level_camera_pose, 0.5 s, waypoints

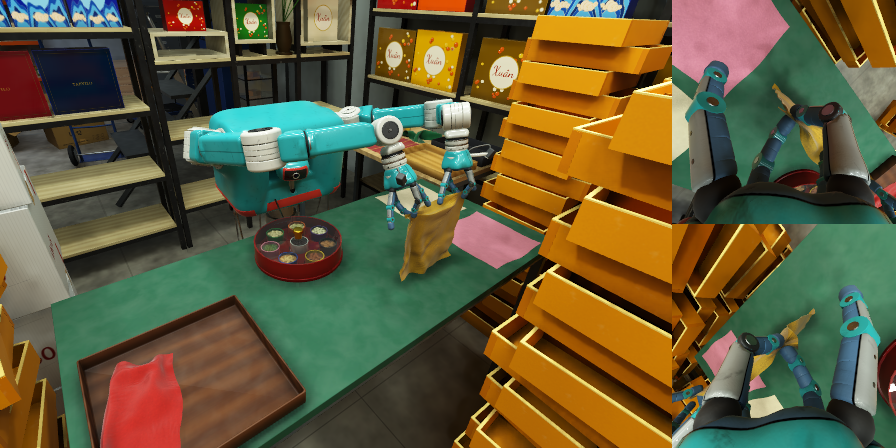R 204 443 784, 36 89 -29, -59 46 67, 0, tips 0 -9 122, 75 0 122, 0 3 118, -75 0 122. L 361 444 908, 17 96 -22, 59 -28 -76, 0, tips 0 18 121, 76 0 122, 0 7 116, -79 0 121. Base. Camera 648, 2 52 85, 100 -4 0
R551611446536589471441546567000t500500500i500500500m500500500r500500500 L590611477517596478559472424000t500500500i500500500m500500500r500500500 B500500500

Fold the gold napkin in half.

R547618454528593476435536567000t500523483m500475477 L586618485515597481560476424000t500478486m500522478
